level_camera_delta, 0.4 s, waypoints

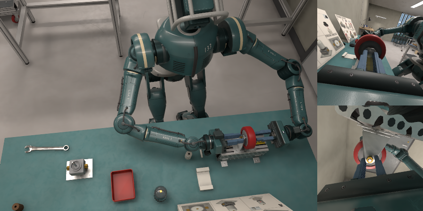R 368 1036 399, 99 -2 13, -11 47 88, 24. L 450 1037 407, -99 -3 -13, -13 2 99, 17. Base. Camera 1204, 2 88 47, 100 -2 0

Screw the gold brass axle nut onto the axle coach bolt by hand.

R500501500396502487500
